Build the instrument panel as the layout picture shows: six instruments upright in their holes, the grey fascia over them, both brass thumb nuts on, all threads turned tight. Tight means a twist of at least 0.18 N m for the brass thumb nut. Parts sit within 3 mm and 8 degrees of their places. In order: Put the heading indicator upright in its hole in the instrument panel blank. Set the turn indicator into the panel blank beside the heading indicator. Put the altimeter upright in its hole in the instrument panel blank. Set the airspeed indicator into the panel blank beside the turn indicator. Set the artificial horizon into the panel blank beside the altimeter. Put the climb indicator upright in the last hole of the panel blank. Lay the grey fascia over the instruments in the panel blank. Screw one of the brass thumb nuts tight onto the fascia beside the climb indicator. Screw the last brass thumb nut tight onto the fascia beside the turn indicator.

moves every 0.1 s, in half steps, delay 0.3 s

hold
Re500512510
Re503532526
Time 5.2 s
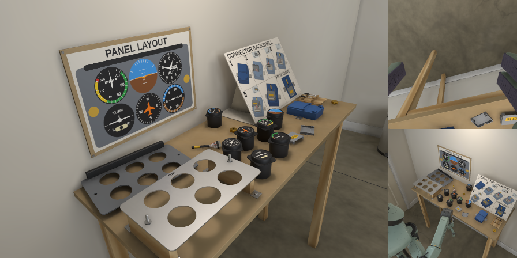C527 R645587416500600500413500451120e722551374

Re502546537
Re498536530
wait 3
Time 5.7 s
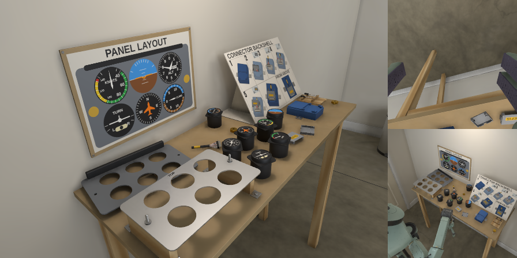C527 R645587416500600500413500451120e722558380

B504502503
B513506511
B525511521
B537517531
B548522540
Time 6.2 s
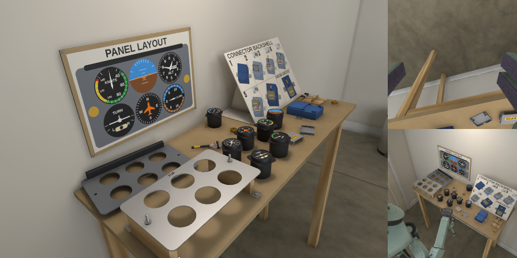C527 R642587417499600500414500450120e719558382

B554525545
B556526548
B557527549
B553525546
B548523541
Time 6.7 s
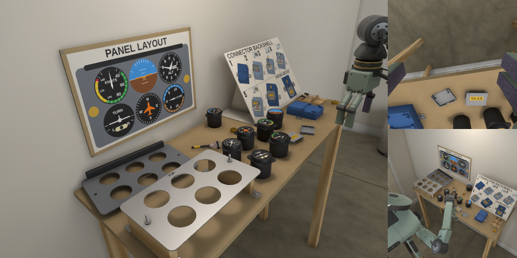C527 R601587426500600500422500438120e682558402

B538518533
B528513524
B515506513
hold
hold
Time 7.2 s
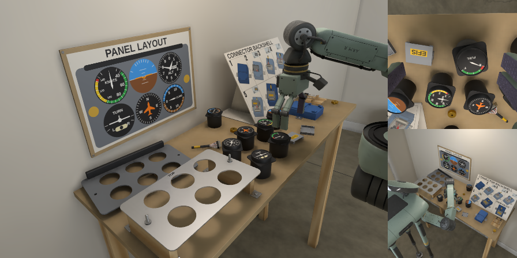C527 R561588428500600500431500427120e645558416

hold
hold
hold
hold
R500472500500500500460
